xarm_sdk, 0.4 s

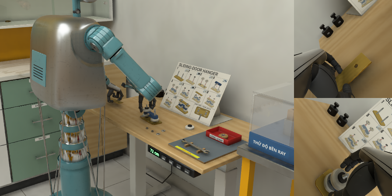R 427 -69 57, 0 0 -100, 98 17 0, 63, tips 15 9 124, 21 86 126, 4 88 125. L 406 231 18, 0 -1 -100, -100 1 0, 17, tips 17 -24 107, 17 -68 108, 6 -45 63. Base. Camera -743 -1645 749, 57 76 -31, 80 -60 0
right.set_servo_cartesian([426.7, -69.0, 57.4, -179.8, 0.2, 100.0])
right.set_gripper_position(557)
right.move_thumb(15.0, 9.0, 124.1)
right.move_index(21.3, 86.1, 125.8)
right.move_middle(4.3, 87.5, 125.0)
left.set_servo_cartesian([406.4, 230.8, 17.5, 179.9, -0.4, -90.7])
left.set_gripper_position(149)
left.move_thumb(17.4, -24.4, 106.7)
left.move_index(17.4, -67.7, 108.2)
left.move_middle(6.4, -44.8, 63.0)
base.move(0.0, 0.0, 0.0)

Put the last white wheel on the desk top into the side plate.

right.set_servo_cartesian([426.8, -69.1, 72.9, -179.8, 0.2, 100.0])
right.set_gripper_position(575)
right.move_thumb(15.1, 7.2, 124.0)
right.move_index(21.2, 86.7, 125.7)
right.move_middle(4.3, 87.2, 125.0)
left.set_servo_cartesian([406.4, 230.8, 18.0, 179.9, -0.4, -90.7])
left.set_gripper_position(15)
left.move_thumb(17.6, -30.5, 104.5)
left.move_index(18.5, -59.4, 105.1)
left.move_middle(6.4, -44.3, 63.6)
